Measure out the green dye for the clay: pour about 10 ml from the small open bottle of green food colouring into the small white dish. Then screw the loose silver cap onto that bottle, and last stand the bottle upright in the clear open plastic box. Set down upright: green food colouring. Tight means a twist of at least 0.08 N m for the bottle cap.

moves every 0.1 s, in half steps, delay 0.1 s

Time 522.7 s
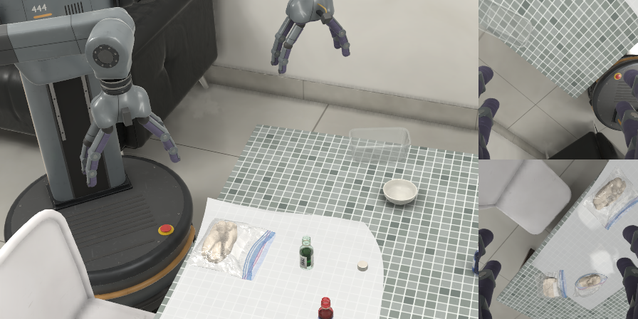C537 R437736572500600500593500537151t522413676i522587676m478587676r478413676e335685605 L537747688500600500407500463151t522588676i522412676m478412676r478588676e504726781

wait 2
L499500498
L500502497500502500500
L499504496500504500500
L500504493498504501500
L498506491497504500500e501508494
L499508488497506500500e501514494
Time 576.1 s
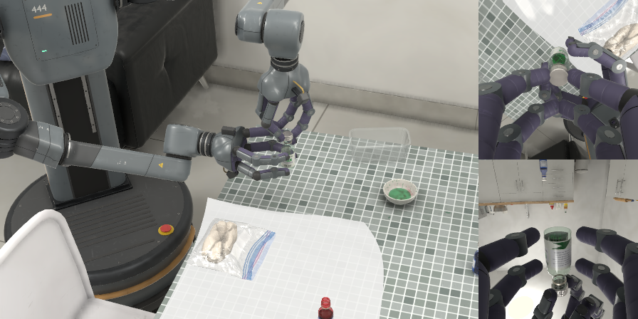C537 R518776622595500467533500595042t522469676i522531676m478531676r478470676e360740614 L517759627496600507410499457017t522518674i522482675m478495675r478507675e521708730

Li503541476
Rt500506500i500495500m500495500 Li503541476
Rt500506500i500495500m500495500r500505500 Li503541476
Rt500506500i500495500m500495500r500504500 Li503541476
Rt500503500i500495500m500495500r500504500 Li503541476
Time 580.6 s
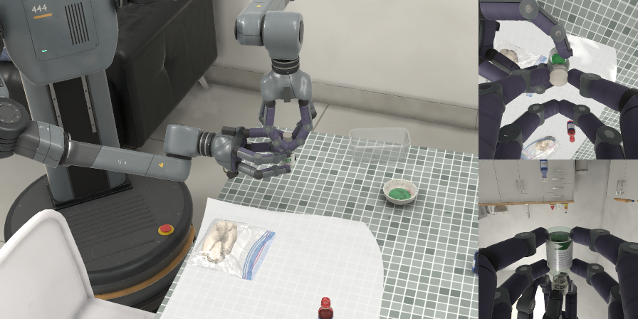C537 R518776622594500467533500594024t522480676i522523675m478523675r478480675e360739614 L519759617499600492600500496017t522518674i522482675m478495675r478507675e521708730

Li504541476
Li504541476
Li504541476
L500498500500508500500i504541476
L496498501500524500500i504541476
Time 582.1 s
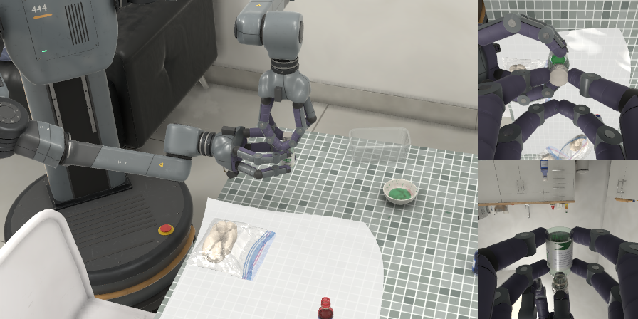C537 R518776622594500467533500594024t522480676i522523675m478523675r478480675e360739614 L517759617497600493594500465017t522518674i522482675m478495675r478507675e521708729

Li504541476
Li504541476
L498500501500510500500i504541476
L496500501500524500500i504541476
L496498501500528500500i504541476
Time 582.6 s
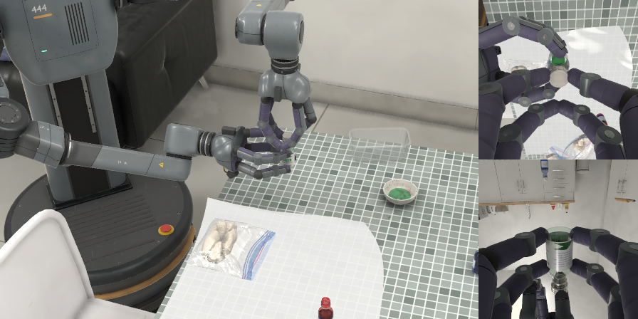C537 R518776622594500466534500594024t522480676i522523675m478523675r478480675e360739614 L517760617496600493592501461016t522518674i522482675m478495675r478507675e521708730

L497498500499516498500i504541476
L497498500499506498500i504541476
Li504541476
Li504541476
L499500498500508500500i504541476
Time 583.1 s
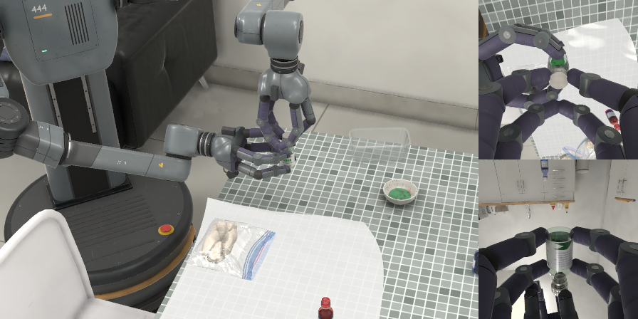C537 R518776622594500467533500594024t522480676i522523675m478523675r478480675e360739614 L517759618496600493588500452016t522518674i522482675m478495675r478507675e521708730

L494500499500524500500i504541476
L493498500500528500500i504541476
Rm500458478r500543476 L494498499498516501500i504538477
Rm500462480 L494496495498506501500t500481490i500528483r500457471
hold
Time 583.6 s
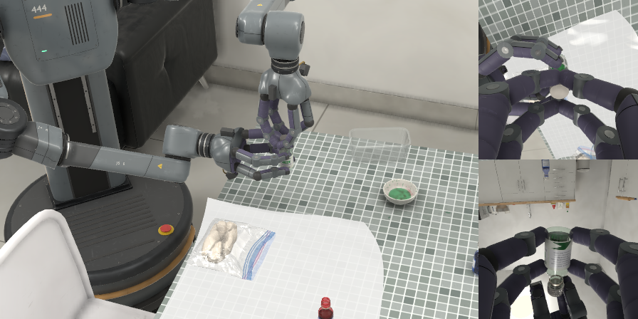C537 R517775621594499466534498594024t523480676i522523675m478519674r478477675e359739614 L516760619495600494580500440000t522508671i522495670m478495675r478507675e521709730

Lt500506505i500494506m500499501r500498501
L500500500500500500500t500506505
Lt500504504i500496504
Rr500546474 Lt500505502i500501502
hold
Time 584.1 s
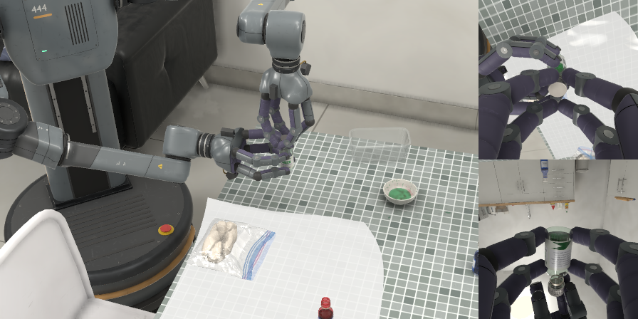C537 R517776621594500467533499594024t523480676i522523675m478520674r478477675e359740614 L517760619495600494580500439003t522513676i522491675m478492677r478508677e521709730

Lt500500501i500499501m500499499r500501499
Lt500505500i500486501m500488499r500511499
Lt500510500i500477500m500483499r500517499
Li500475500
Li500482499
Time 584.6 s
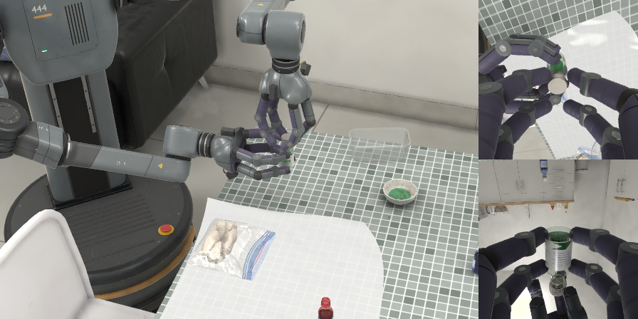C537 R517776622595500467533499595024t523480676i522523675m478521675r478479675e359740614 L517760619495600494579500439025t522522676i522478676m478480676r478519676e521709730

Ri501456477m501459479r501543476 Li500497500
Li500505501
Li500507501
hold
Li500503500
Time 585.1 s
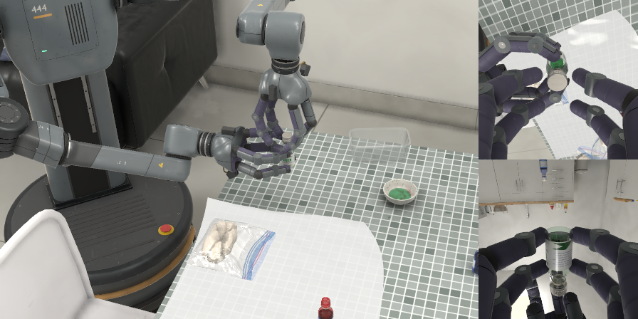C537 R518776622595500467533500595024t522480676i522523675m478522675r478479675e360739614 L517760618495600494579500439033t522525676i522473676m478475676r478525676e521709730

hold
hold
L495498496
L491496492498502501500
L490494490
